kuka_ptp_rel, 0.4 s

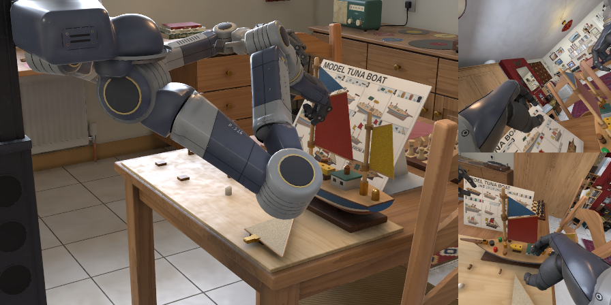R joints 46 64 -58 117 48 -94 69, 490 -135 257, 9 39 -92, 97 -23 0, 46, tips 14 17 124, 24 77 125, 7 77 125, -10 41 66, -22 39 60. L joints 34 70 -55 53 131 -59 -73, 673 109 309, 32 -69 -65, -27 58 -76, 10, tips 15 -29 125, 15 -65 125, 7 -43 74, -9 -41 66, -21 -39 59. Torso joints 522. Base. Camera -359 -1230 651, 50 81 -32, 85 -52 -1

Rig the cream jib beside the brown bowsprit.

R: PTP_REL {A1 4.78, A2 -7.69, A3 -9.05, A4 9.43, A5 -11.01, A6 -4.36, A7 6.88}
R: GRIP(57.8)
R: SET_thumb({thumb_x 0.6, thumb_y -5.4, thumb_z 0.1})
R: SET_index({index_x 0.0, index_y 5.3, index_z -0.1})
R: SET_middle({middle_x 0.0, middle_y 5.5, middle_z 0.0})
L: PTP_REL {A1 -0.03, A2 0.00, A3 0.01, A4 -0.06, A5 0.01, A6 -0.02, A7 -0.03}
L: GRIP(10.6)
